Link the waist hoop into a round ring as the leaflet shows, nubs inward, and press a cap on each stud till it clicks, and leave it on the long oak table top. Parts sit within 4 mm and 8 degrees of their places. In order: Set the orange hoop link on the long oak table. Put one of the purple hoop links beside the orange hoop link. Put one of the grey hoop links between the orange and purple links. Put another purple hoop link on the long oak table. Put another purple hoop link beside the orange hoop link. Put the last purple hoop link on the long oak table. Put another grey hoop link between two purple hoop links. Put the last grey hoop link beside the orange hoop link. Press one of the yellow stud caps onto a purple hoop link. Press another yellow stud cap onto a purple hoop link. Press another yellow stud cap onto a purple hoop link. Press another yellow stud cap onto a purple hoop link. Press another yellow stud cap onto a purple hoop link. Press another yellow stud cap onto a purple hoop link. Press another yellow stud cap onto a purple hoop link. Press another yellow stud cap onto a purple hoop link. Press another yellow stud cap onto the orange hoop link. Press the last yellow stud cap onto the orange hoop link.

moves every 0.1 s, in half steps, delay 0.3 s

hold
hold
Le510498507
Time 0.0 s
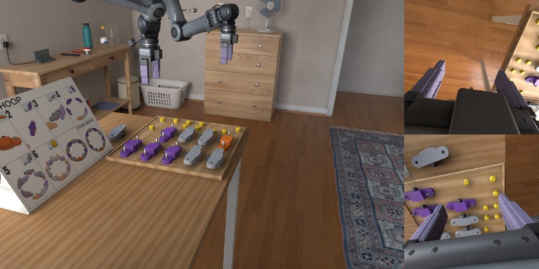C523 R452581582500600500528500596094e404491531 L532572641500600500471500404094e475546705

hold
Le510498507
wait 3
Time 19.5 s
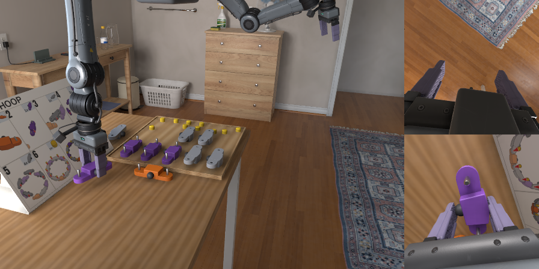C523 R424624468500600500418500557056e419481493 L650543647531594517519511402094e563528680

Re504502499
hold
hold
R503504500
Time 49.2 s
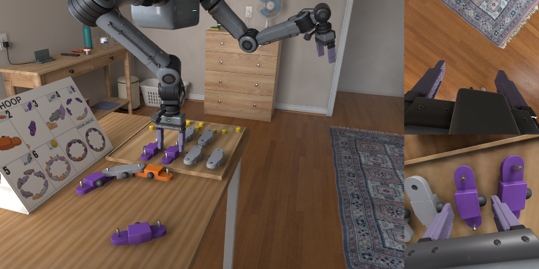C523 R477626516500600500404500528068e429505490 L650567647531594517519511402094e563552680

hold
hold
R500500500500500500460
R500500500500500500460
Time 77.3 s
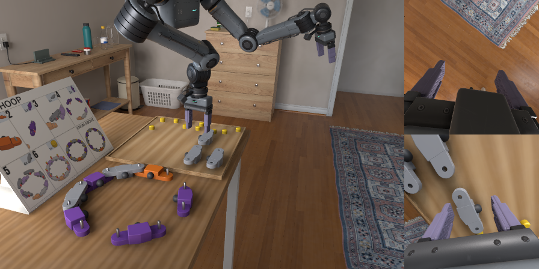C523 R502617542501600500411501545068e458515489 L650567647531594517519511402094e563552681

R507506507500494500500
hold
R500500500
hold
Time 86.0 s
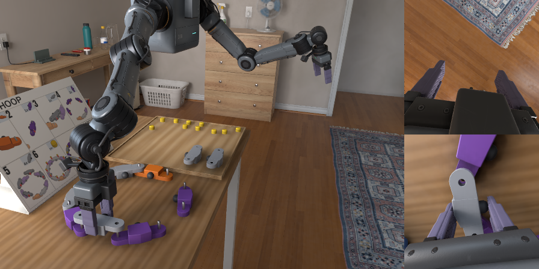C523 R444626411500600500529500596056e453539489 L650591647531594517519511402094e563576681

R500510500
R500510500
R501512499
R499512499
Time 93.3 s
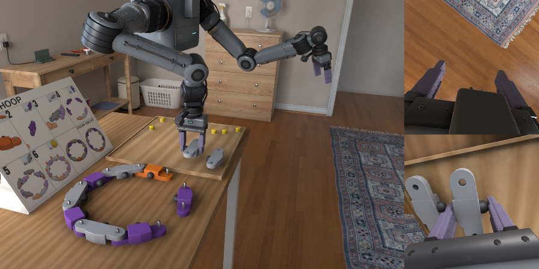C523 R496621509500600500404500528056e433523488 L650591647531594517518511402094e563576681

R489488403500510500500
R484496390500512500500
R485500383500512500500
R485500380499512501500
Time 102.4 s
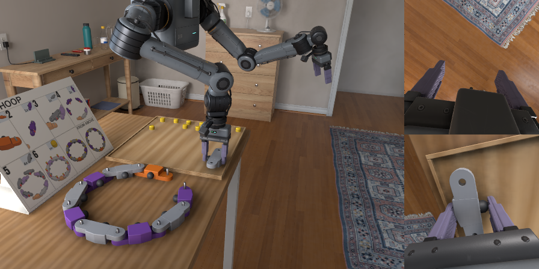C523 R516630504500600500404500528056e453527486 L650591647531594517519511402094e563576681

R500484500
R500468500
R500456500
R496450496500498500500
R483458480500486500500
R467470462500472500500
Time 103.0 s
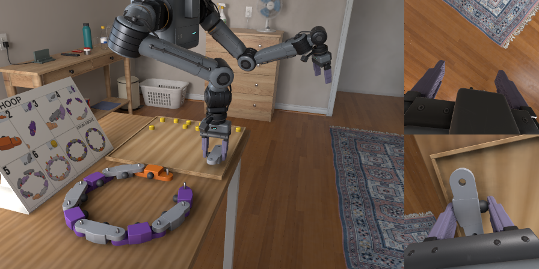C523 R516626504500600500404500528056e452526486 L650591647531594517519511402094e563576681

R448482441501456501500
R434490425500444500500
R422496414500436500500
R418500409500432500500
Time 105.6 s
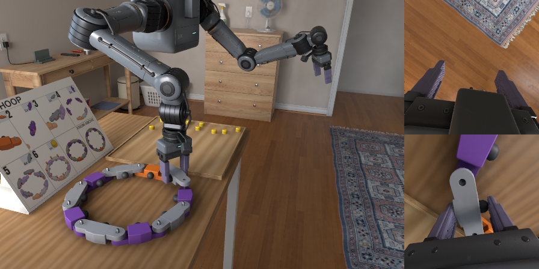C523 R485628469500600500420500440056e425521490 L650591647531594517519511402094e563576681

R500510500
R500510500
R500510500500500500512
hold
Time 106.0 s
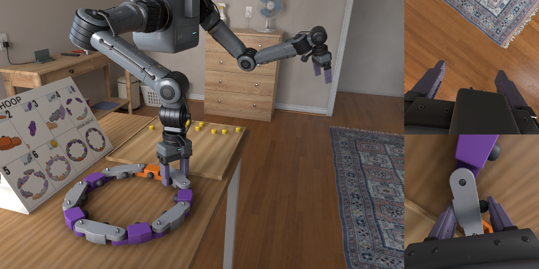C523 R485630469500600500420500440056e426522490 L650591647531594517519511402094e563576681

hold
hold
hold
hold
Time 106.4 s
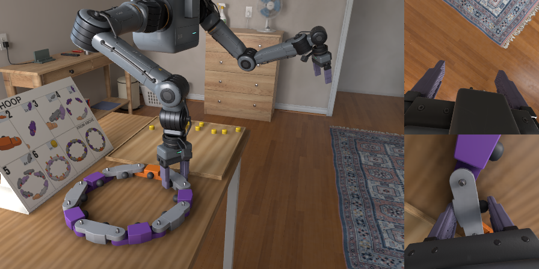C523 R485632469500600500420500440056e426522490 L650591647531594517519511402094e563576681

hold
hold
R500482500
R500464500
R500448500
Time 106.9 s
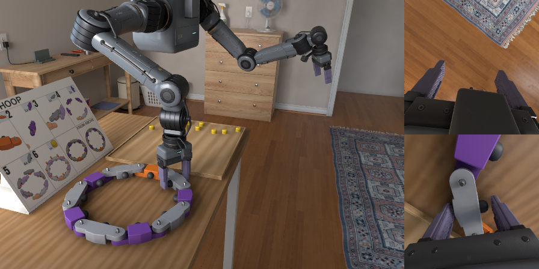C523 R485632469500600500420500440068e426522490 L650591647531594517519511402094e563576681

R503442503500500500468
R509452522500498500500
R521468548
R532482573500496500500
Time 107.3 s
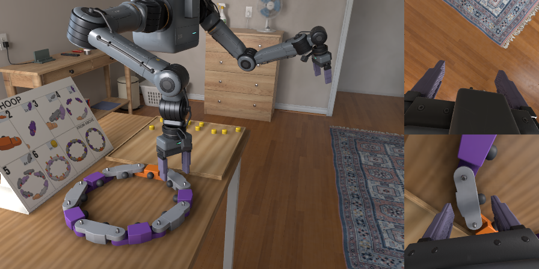C523 R485622470500600500420500440068e422520491 L650591647531594517518511402094e563576681

R541492593
R544496607501496501500
R549498614501494501500e554504485 Le501500499
R551500617500494500500e569504483
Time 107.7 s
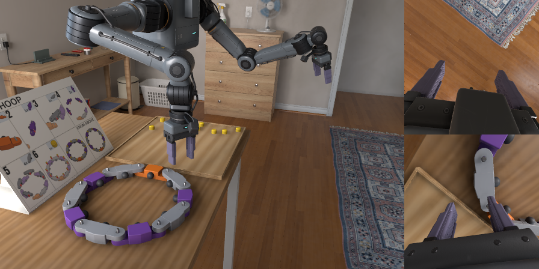C523 R490617482500600500421500438049e422520491 L650591647531594517519511402094e563576681

R553498618501494499500e582504485
R549500619503494500500e595506489
R551500617500494500500
R550502618500494500500
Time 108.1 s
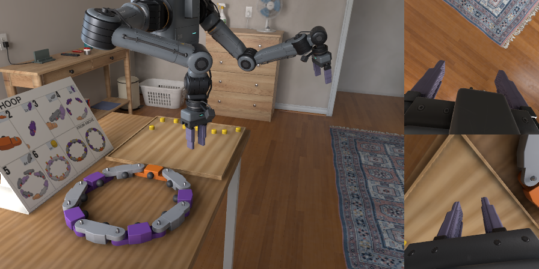C523 R502616510500600500424500435036e439521487 L650591647531594517519511402094e563576681

R551500619503494500500e635494513
R550498618503494500500e649472530
R548498611500494500500e645480543
R546500605500494500500e631490554
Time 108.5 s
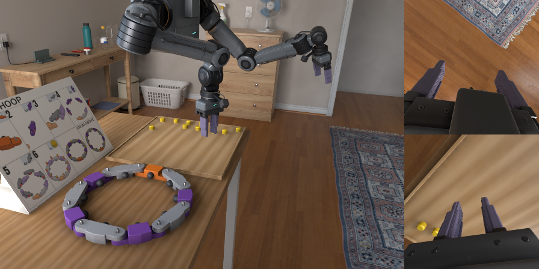C523 R512616533500600500427500432036e458523486 L650591647531594517519511402094e563576681

R540502597500496500500e617484560
R534510577500496500500
R524518556
R515516539
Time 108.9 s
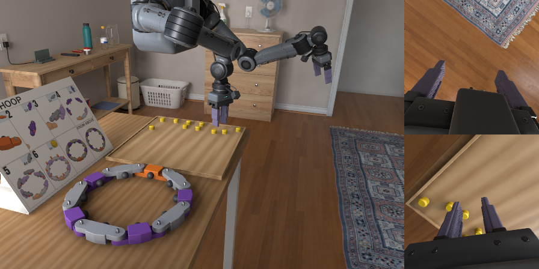C523 R523616558500600500430500428036e490519495 L650591647531594517519511402094e563577681

R509510522501498499500
R504506510
hold
hold
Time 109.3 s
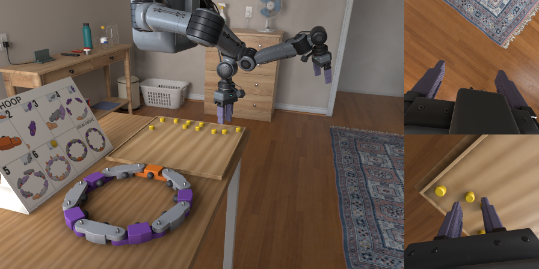C523 R528620570500600500431500427036e506521506 L650591647531594517519511402094e563576681

R501514499
R501530499
R499540499
R499542499
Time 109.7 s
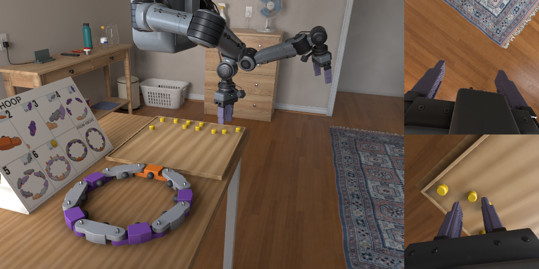C523 R528621570501600500432501427036e506522507 L650591647531594517519511402094e563576681

R500534500
R500522500
hold
R500502500
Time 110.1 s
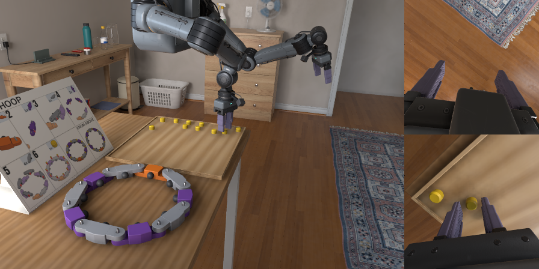C523 R528629570500600500432501427036e506527507 L650591647531594517519511402094e563576681

R501500499500500500464
hold
R500500500
hold
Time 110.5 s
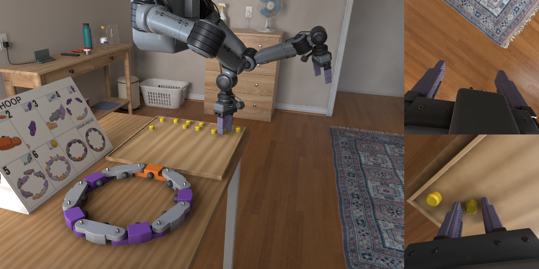C523 R528631570501600500432501427036e506529507 L650591647531594517519511402094e563576681

hold
hold
hold
hold
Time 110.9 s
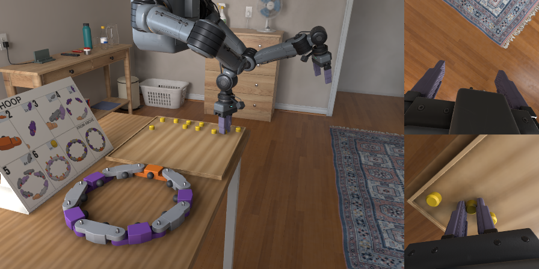C523 R528631570500600500432501427020e506529507 L650591647531594517519511402094e563576681

R500484500
R500466500e503474500
R500452500e503462497
R499446496499502501500
R487454479499510501500
R474468458501518501500
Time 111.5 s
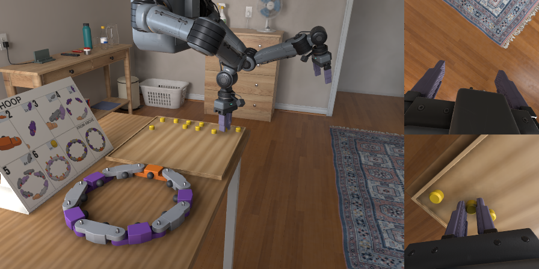C523 R528627570501600500432501427020e506526507 L650591647531594517519511402094e563576681

R458482434501528501500
R448490416500536500500
R440496403500540500500
R438498398500544500500e362490444
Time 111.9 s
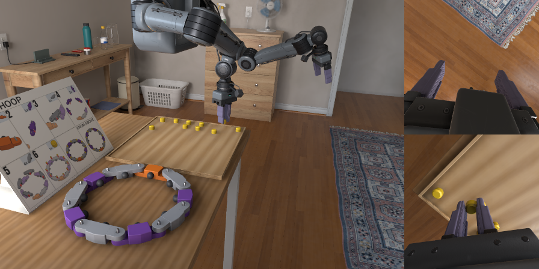C523 R524617563500600501425501434020e496519499 L650591647531594517519511402094e563576681

R436500396499546501500
R437500395499546501500
R436500394500546500500
R435498395500544500500
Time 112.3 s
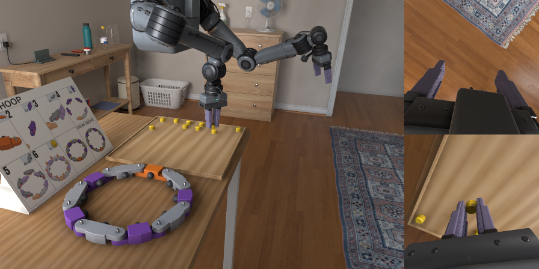C523 R511616542500600501408501462020e466518487 L650591647531594517518511402094e563576681

R433498394499544501500
R436500394499546501500
R437500395500546500500
R435500395500546500500
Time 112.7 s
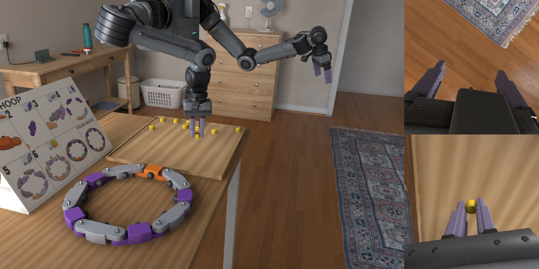C523 R496616518500600501400500496020e432519488 L650591647531594517518511402094e563576681

R435500395499544501500e424512535
R437500395499544501500e441510529
R437500395499546501500e459500522
R435500395499546501500e473498516
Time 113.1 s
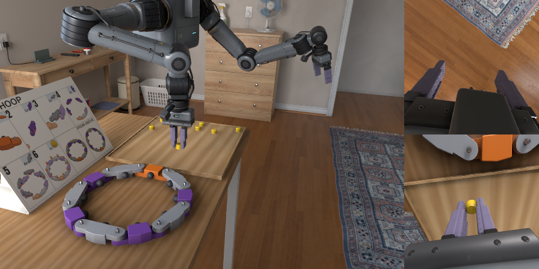C523 R482616495500600501405500531020e412521495 L650591647531594517518511402094e563576681

R436500394499546501500e479498513
R437500395497546500500e492502506
R435502395499546501500
R437500395500544500500
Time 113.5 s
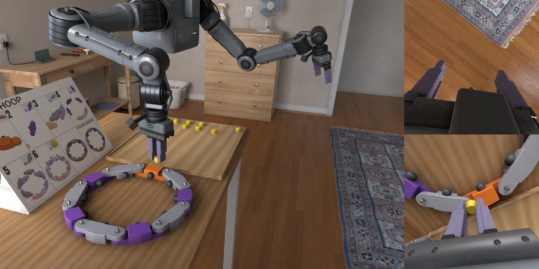C523 R467616471500600501422499562020e405522499 L650591647531594517518511402094e563576681

R437500395499544501500
R436500394499546501500
R439500396497544500500
R440502401499542501500
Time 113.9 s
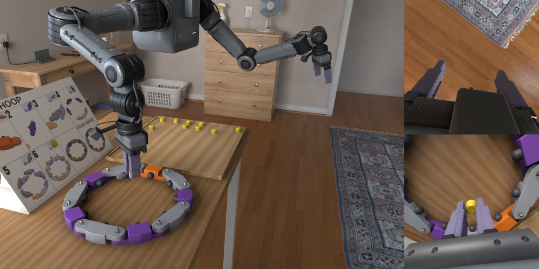C523 R455616451500600501444499583020e406521498 L650591647531594517519511402094e563576681

R446508409499540501500
R456512421499534501500
R468514441499524501500
R480512461499516501500e573534488
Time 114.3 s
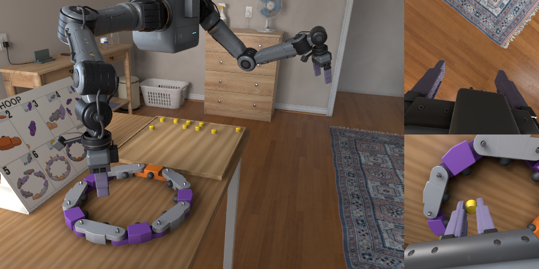C523 R439616426501600501479499598020e423521491 L650591647531594517519511402094e563576681

R490516479
R497522492
R501520499
R501514501
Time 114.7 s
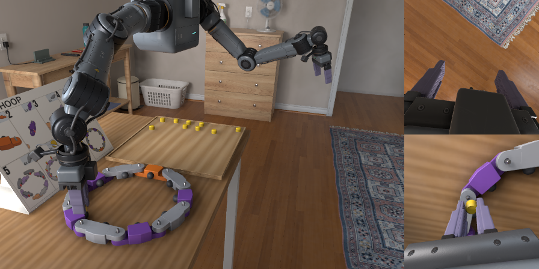C523 R432618415500600501496499600020e438526487 L650591647531594517519511402094e563576681

hold
hold
hold
hold
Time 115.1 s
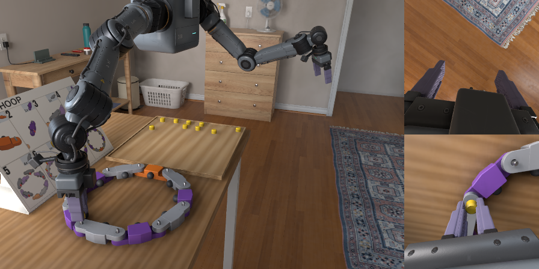C523 R432622414500600500496500600020e440529487 L650591647531594517519511402094e563576681

R500502500
R501504499
R500508500
R500510500
R500510500
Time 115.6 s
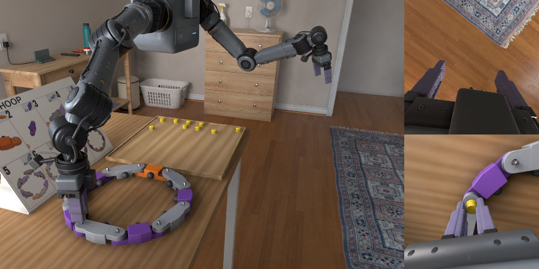C523 R432623414500600500496500600020e440529487 L650591647531594517519511402094e563576681

R500510500
R500512500
R501512499
R500512500
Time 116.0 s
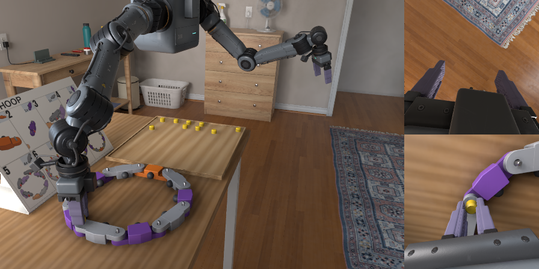C523 R432625414500600501496499600020e441531487 L650591647531594517519511402094e563576681

hold
R500500503
hold
hold
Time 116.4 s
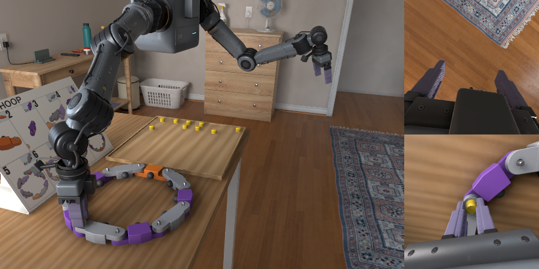C523 R432626413500600500496500600020e441532488 L650591647531594517519511402094e563576681

hold
hold
hold
hold
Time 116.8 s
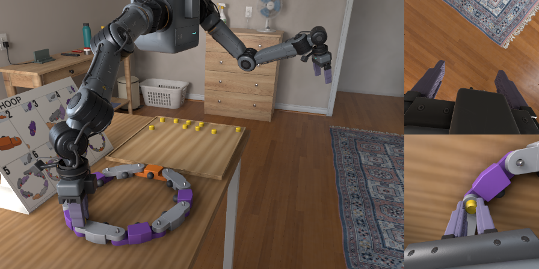C523 R432626414500600500496500600020e441531488 L650591647531594517519511402094e563576681

R500502503500502500514
hold
hold
hold
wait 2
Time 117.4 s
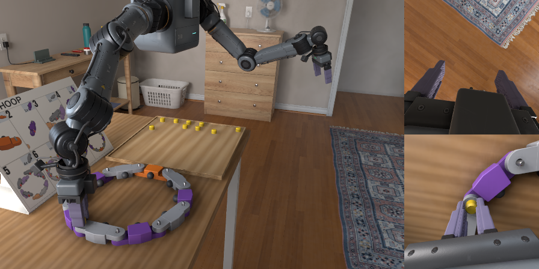C523 R432626414500600500497500600020e440531488 L650591647531594517519511402094e563576681

R500496500
R499478499
R503460500
R517462514500498500500
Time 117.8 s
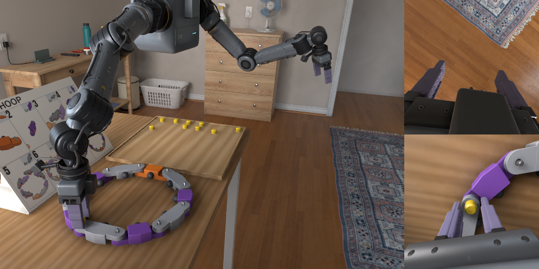C523 R432626414500600500497500600034e440531488 L650591647531594517519511402094e563576681

R536472535500496500500
R555484559503492500500
R570490574503490500500
R582494585500490500500
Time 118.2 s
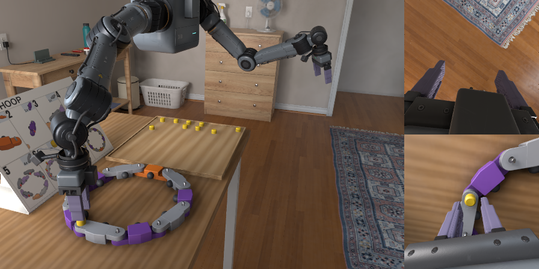C523 R434620415500600500497500600034e437526487 L650591647531594517519511402094e563576681

R586498592500490500500
R584500598501490499500
R581500601501490499500
R579502602501490499500
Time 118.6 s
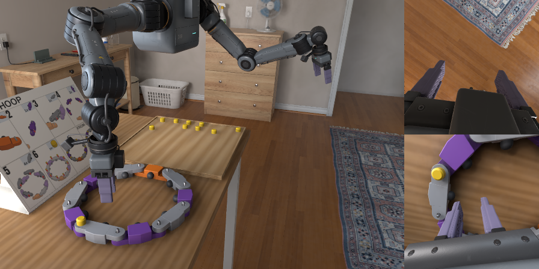C523 R451617433500600500489500599034e417520493 L650591647531594517518511402094e563576681

R577502605503490500500
R575502606503488500500
R572502609501488499500
R568502611501490499500
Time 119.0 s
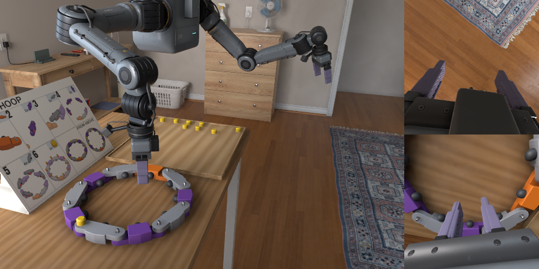C523 R469616455500600499481501598034e414520494 L650591647531594517519511402094e563576681

R564500612503490500500
R561500612503490500500
R558500612500488500500
R556500615500488500500
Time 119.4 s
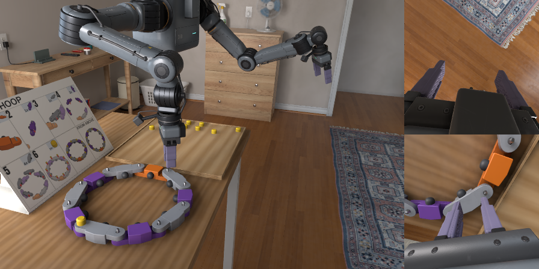C523 R484616479500600500473500596034e419520492 L650591647531594517519511402094e563576681

R551502617503490500500e582498479
R550500618503490500500e597494483
R547498618500490500500
R542500621500490500500
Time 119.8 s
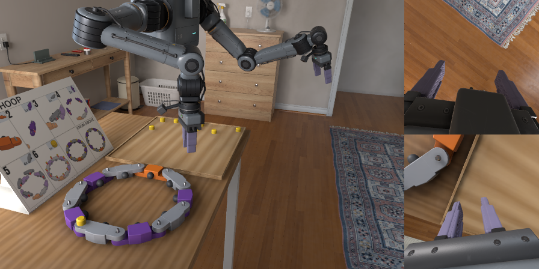C523 R497617504500600500465500594034e434521488 L650591647531594517519511402094e563576681

R539500621501488499500
R537500622503488500500e635508519
R533500621501490501500e648492532
R530500613500490500500e646480547
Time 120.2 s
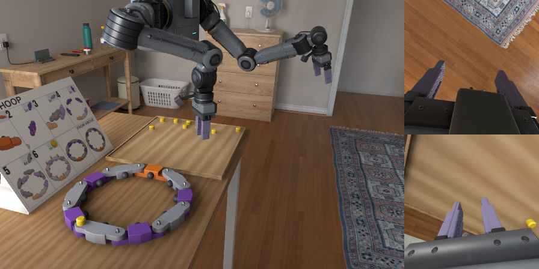C523 R507616531500600500457500591034e460522486 L650591647531594517519511402094e563576681

R524502601500492500500e627488553
R515510582500494500500e596506551
R512516562501494499500e564514540
R508516541
